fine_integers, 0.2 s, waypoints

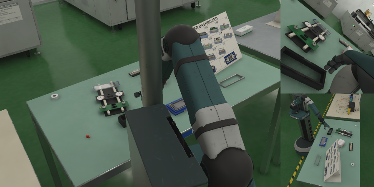R 43 644 77, 0 0 -100, 0 100 0, 68, tips 16 5 124, 24 88 126, 7 88 125. Base. Camera -216 -406 871, 18 81 -56, 96 -26 -7
4328,64430,7700,14,-31407,58,6850,1557,490,12406,2393,8846,12570,672,8834,12516,0,0,0

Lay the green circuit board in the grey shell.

4237,64478,7632,109,-31354,193,6846,1559,486,12402,2395,8841,12563,668,8918,12514,-4880,87,-384
